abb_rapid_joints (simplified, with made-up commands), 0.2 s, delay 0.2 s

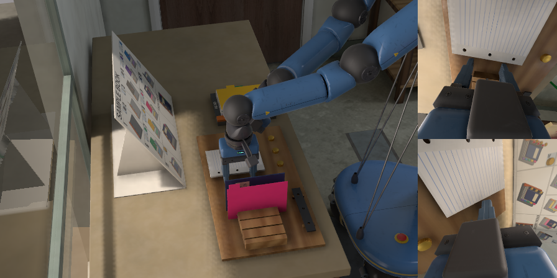R joints -38 43 39 -27 -50 -42, 686 156 35, 64 6 -76, 77 0 64, 0. L joints 8 49 37 2 -86 -98, 687 298 31, 0 -4 -100, -100 0 0, 60. Torso joints 658. Base. Camera 877 1413 1109, -8 -76 -64, -99 14 -5
T_ROB_R: MoveAbsJ [-37.9,43.4,39.1,-27.1,-50.4,-41.7], v10, fine, tool0;
T_ROB_R: g_MoveTo 0.0;
T_ROB_L: MoveAbsJ [8.4,49.3,36.6,2.0,-86.2,-98.4], v10, fine, tool0;
T_ROB_L: g_MoveTo 60.0;
Set_torso [658.4];
Set_base [0.0,0.0,0.0];

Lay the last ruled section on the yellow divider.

T_ROB_R: MoveAbsJ [-38.4,45.5,34.6,-28.3,-48.6,-39.7], v100, fine, tool0;
T_ROB_L: MoveAbsJ [7.7,49.0,37.2,2.0,-86.4,-97.6], v20, fine, tool0;
Set_base [0.0,-0.1,0.0];
